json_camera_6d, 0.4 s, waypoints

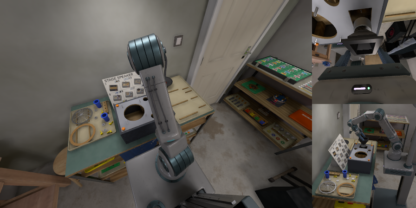R 11 -78 669, 28 94 18, 92 -32 24, 86. Base. Camera 1598, 0 -64 -77
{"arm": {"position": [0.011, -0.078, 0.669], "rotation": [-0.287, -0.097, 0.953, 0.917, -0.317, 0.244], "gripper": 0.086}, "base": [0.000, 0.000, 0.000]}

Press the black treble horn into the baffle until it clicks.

{"arm": {"position": [0.012, -0.051, 0.701], "rotation": [-0.306, -0.088, 0.948, 0.915, -0.303, 0.267], "gripper": 0.076}, "base": [0.000, 0.000, 0.000]}
